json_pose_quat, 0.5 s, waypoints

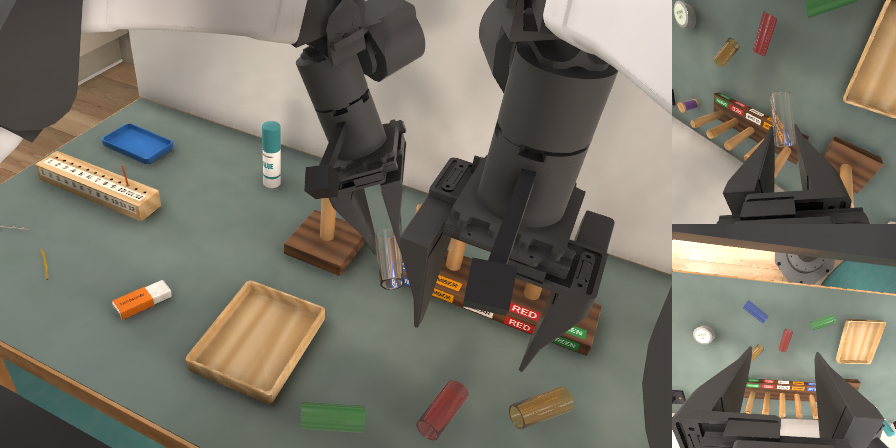R 298 -149 202, -1 2 -100, 0 100 2, 75. L 457 -22 112, 6 -42 -91, -35 84 -41, 25. Camera -21 -184 546, 70 32 -64, 46 -89 5
{"right": {"position": [0.298, -0.149, 0.202], "rotation": [0.004, 0.002, -1.000, -0.009], "gripper": 0.075}, "left": {"position": [0.457, -0.022, 0.112], "rotation": [0.011, 0.178, -0.960, 0.218], "gripper": 0.025}}

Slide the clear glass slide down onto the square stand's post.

{"left": {"position": [0.490, 0.011, 0.142], "rotation": [-0.193, 0.003, -0.950, 0.246], "gripper": 0.022}}
